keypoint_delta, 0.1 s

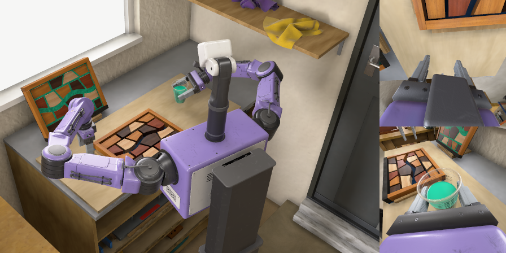R 13 1335 1784, -85 40 -33, -41 -12 90, 67. L -350 1357 1408, 0 100 0, 56 0 -83, 63. Base. Camera 1457, 3 65 76, 100 -5 0

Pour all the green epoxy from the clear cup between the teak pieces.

R468495467508503497500491480 L500500500 B500500500
